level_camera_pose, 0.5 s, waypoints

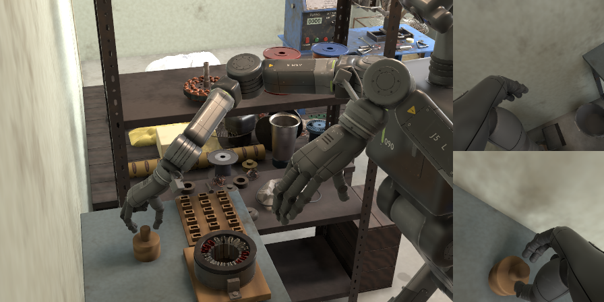R -206 879 1143, 0 100 0, -99 0 -11, 38, tips 15 20 124, 23 73 125, 6 73 125, -10 40 66, -21 39 60. L 136 532 752, 0 100 0, 94 0 34, 96, tips 15 12 123, 21 -106 124, 4 -106 125, -13 -107 122, -28 -104 102. Camera 964, 0 50 86, 100 0 0
R448720536500600500401500489038t500500500i500500500m500500500r500500500l500500500 L534633438500600500594500534096t500500500i500500500m500500500r500500500l500500500

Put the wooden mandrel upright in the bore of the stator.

R448724536500600500401500489024t500508500i500493500m500493500
